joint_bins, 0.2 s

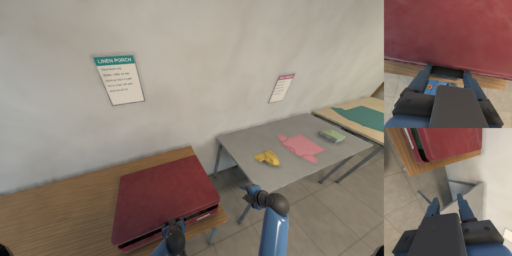R joints 24 -11 129 23 -89 -126, 448 -283 315, 57 18 -80, 76 24 60, 45. L joints -45 -22 117 -28 -82 66, 340 101 191, 48 18 -86, 35 -94 0, 80. Torso joints 836. Base. Head 0 38. Camera 115 -1 1016, 79 0 -61, 0 -100 0

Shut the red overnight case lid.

128 128 128 128 128 128 122 129 129 118 133 135 130 202 128 128 128 128 128 128
